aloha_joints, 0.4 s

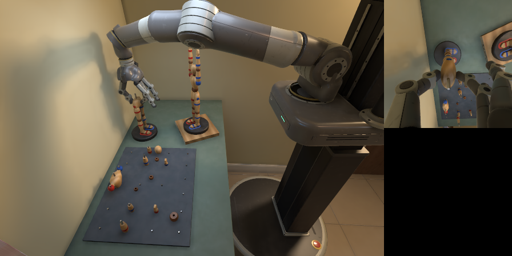R joints -7 70 -57 60 28 90 119, 737 -215 212, -1 1 -100, -99 13 1, 31, tips 0 -28 175, 30 95 176, 0 27 177, -30 95 176. Torso joints 821. Base. Camera 432 596 692, 4 -77 -63, -100 -2 -4
[-0.124, 1.213, -0.993, 1.047, 0.490, 1.571, 2.077, 0.20, 0.000, -0.028, 0.175, 0.030, 0.095, 0.176, 0.000, 0.027, 0.177, -0.030, 0.095, 0.176, 0.821, 0.000, 0.000, 0.000]

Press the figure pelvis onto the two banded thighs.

[-0.118, 1.233, -0.985, 1.038, 0.503, 1.557, 2.084, 0.11, 0.000, -0.005, 0.166, 0.030, 0.095, 0.176, 0.000, -0.006, 0.163, -0.030, 0.095, 0.176, 0.821, 0.000, 0.000, 0.000]
